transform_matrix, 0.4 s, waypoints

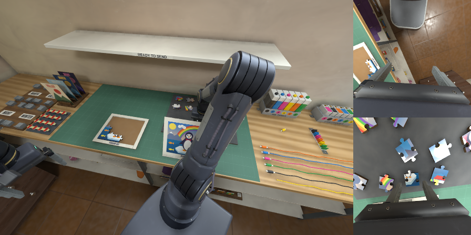R 192 -525 61, 0 0 -100, -93 -36 0, 55. L 437 88 240, 0 0 -100, 0 100 0, 110. Base. Head -53 49. Camera 19 -64 674, 39 -53 -75, -80 -60 0
right matrix: 0.362 -0.932 0.001 0.192 -0.932 -0.362 0.001 -0.525 0.000 -0.001 -1.000 0.061; gripper: 0.055
left matrix: -1.000 0.000 -0.002 0.437 0.000 1.000 0.001 0.088 0.002 0.001 -1.000 0.240; gripper: 0.110
base: 0.000 0.000 0.000
head: -0.927 0.851

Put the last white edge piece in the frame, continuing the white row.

right matrix: 0.384 -0.923 -0.001 0.191 -0.923 -0.384 0.002 -0.526 -0.002 0.000 -1.000 0.024
left matrix: -1.000 0.000 -0.001 0.437 0.000 1.000 0.000 0.088 0.001 0.000 -1.000 0.240
base: 0.000 0.000 0.001
